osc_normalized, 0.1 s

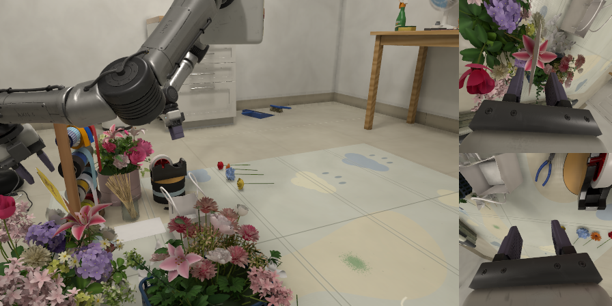R 251 -214 334, -26 24 -94, 43 -84 -33, 54. L 441 428 438, -29 -29 -91, -73 -55 41, 40. Base. Camera -52 1120 735, 6 -94 -34, -100 -6 -1

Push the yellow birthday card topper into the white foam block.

[0.000, 0.000, 0.000, 0.000, 0.000, 0.000, -0.14, -0.022, -0.017, -0.068, 0.000, 0.000, 0.000, 1.00, 0.000, 0.000, 0.000]
